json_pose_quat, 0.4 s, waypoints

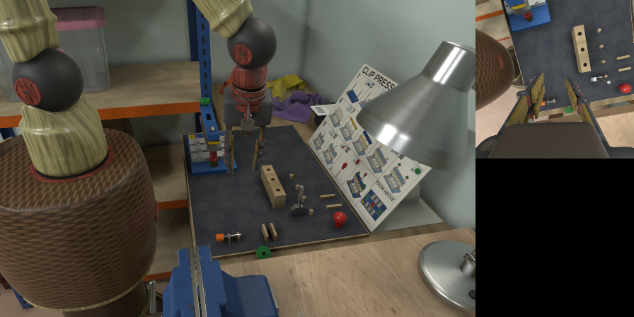R 420 -92 127, 0 21 -98, 99 -14 -3, 44. Camera 309 -720 551, 13 83 -55, 99 -15 0
{"arm": {"position": [0.420, -0.092, 0.127], "rotation": [0.082, -0.750, -0.652, -0.069], "gripper": 0.044}}

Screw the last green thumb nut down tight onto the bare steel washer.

{"arm": {"position": [0.439, -0.215, 0.092], "rotation": [0.103, -0.704, -0.696, -0.095]}}
